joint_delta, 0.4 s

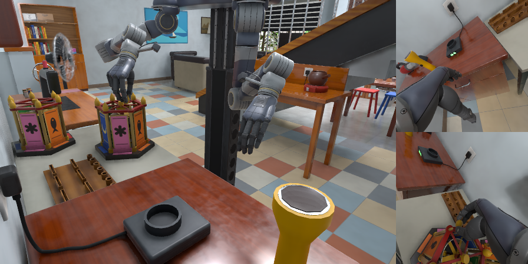R joints 41 65 -89 116 38 -78 53, 448 -66 975, 0 0 -100, 94 34 0, 13, tips 15 33 125, 24 62 126, 6 61 125, -10 41 60, -21 40 54. L joints 33 1 18 117 27 -92 -43, 350 379 893, 0 0 -100, -100 0 0, 96, tips 15 12 123, 21 -106 124, 4 -106 125, -13 -107 122, -28 -104 102. Torso joints 622. Base. Camera 969 647 1181, -74 -56 -37, -60 80 1

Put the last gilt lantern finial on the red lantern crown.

R504490489523487487514487t501507498i500497500m500497499r500500500l500500500 B500500500
